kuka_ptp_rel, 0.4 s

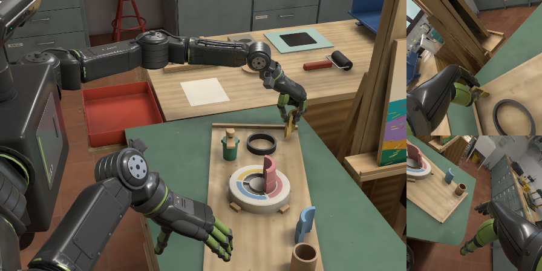R joints 116 72 -97 139 -106 81 -112, 381 -240 212, 0 0 -100, 100 0 0, 96, tips 15 -12 123, 21 106 124, 4 106 125, -13 107 122, -28 104 102. L joints 84 37 -86 46 82 -51 7, 702 341 87, 0 0 -100, -100 8 1, 7, tips 15 -36 124, 24 -58 125, 7 -57 125, -10 -40 61, -21 -39 55. Torso joints 428. Base. Camera 362 -829 884, 6 81 -58, 100 -7 0

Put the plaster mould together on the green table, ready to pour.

L: PTP_REL {A1 1.94, A2 0.09, A3 0.73, A4 0.31, A5 -0.16, A6 -2.48, A7 -0.01}
L: GRIP(0.0)
L: SET_ring({ring_x 0.1, ring_y 0.2, ring_z -2.7})
L: SET_little({little_x -0.5, little_y 0.0, little_z -1.6})
